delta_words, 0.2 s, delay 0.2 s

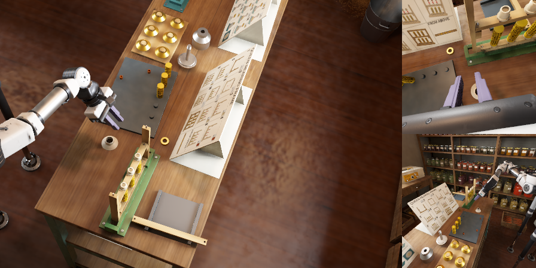R -111 1449 820, 54 82 -19, -34 0 -94, 25. Base. Camera 2404, 10 87 48, 99 -12 0

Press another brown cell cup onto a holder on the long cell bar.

R left 17 down 27 away 51 tipaway 0 B500500500
